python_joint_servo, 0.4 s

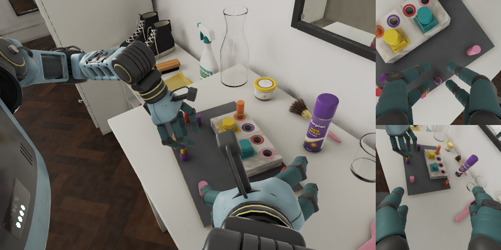R joints 28 36 -8 136 73 -94 62, 424 -110 252, 39 64 -66, 92 -23 32, 112, tips 19 -66 131, 19 66 131, -19 66 131, -19 -66 131. L joints 21 56 -30 139 54 -88 114, 398 168 97, 34 -23 -91, -56 -83 0, 27, tips 19 21 131, 19 -21 131, -19 -22 131, -19 21 131. Torso joints 622. Camera 305 -282 572, 16 71 -69, 95 -31 -10
right.servo_j([0.487, 0.628, -0.138, 2.375, 1.273, -1.633, 1.085])
right.gripper.move(0.112)
right.move_thumb(0.019, -0.066, 0.131)
right.move_index(0.019, 0.066, 0.131)
right.move_middle(-0.019, 0.066, 0.131)
right.move_ring(-0.019, -0.066, 0.131)
left.servo_j([0.370, 0.975, -0.526, 2.427, 0.949, -1.541, 1.987])
left.gripper.move(0.027)
left.move_thumb(0.019, 0.021, 0.131)
left.move_index(0.019, -0.021, 0.131)
left.move_middle(-0.019, -0.022, 0.131)
left.move_ring(-0.019, 0.021, 0.131)
torso.move(0.622)

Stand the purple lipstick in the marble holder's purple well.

left.servo_j([0.296, 0.982, -0.566, 2.391, 0.869, -1.450, 1.953])
left.gripper.move(0.018)
left.move_thumb(0.019, 0.017, 0.131)
left.move_index(0.019, -0.016, 0.131)
left.move_middle(-0.019, -0.017, 0.131)
left.move_ring(-0.019, 0.015, 0.131)
